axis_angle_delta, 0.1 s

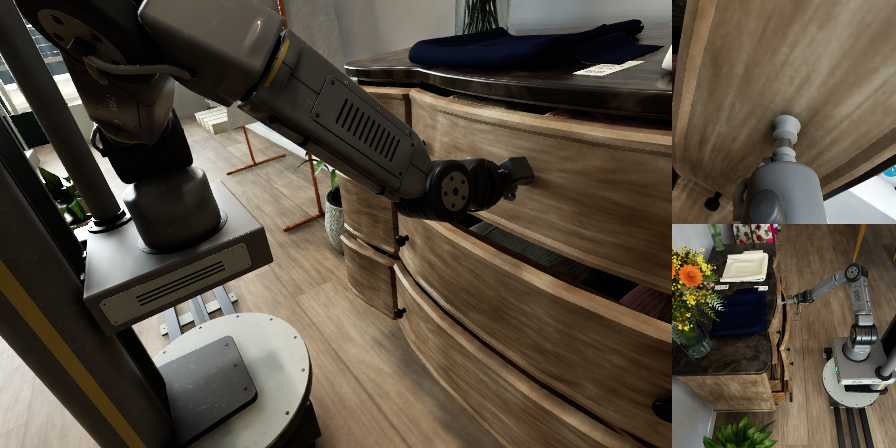R 514 -370 516, 97 0 -26, 18 70 69, 40. Base. Camera 51 -659 768, 38 77 -51, 85 -51 -14

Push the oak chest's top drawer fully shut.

position: 3.0 0.2 0.1; rotation: -0.40 0.82 -0.40 0.2
base: 0.0 0.0 0.0
